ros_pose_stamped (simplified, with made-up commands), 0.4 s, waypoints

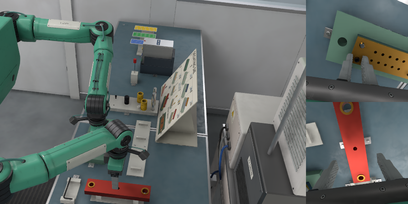R 643 -270 135, 0 -1 -100, 0 -100 1, 78. L 526 -58 64, 1 1 -100, -17 99 1, 18. Base. Camera 766 -979 1070, -2 77 -63, 99 9 7
right_pose: {position: {x: 0.6433, y: -0.2697, z: 0.1347}, orientation: {x: 1.000, y: 0.000, z: -0.001, w: 0.007}}
right_gripper: {position: 0.0779}
left_pose: {position: {x: 0.5256, y: -0.0580, z: 0.0639}, orientation: {x: -0.084, y: 0.996, z: 0.005, w: 0.005}}
left_gripper: {position: 0.0178}
base: {forward: 0.0000, left: 0.0000, turn_left: 0.000}

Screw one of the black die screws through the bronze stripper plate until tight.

right_pose: {position: {x: 0.6431, y: -0.2691, z: 0.1354}, orientation: {x: 1.000, y: -0.003, z: 0.000, w: 0.008}}
left_pose: {position: {x: 0.5260, y: -0.0583, z: 0.0640}, orientation: {x: -0.538, y: 0.843, z: 0.004, w: 0.006}}
base: {forward: 0.0005, left: -0.0008, turn_left: 0.001}
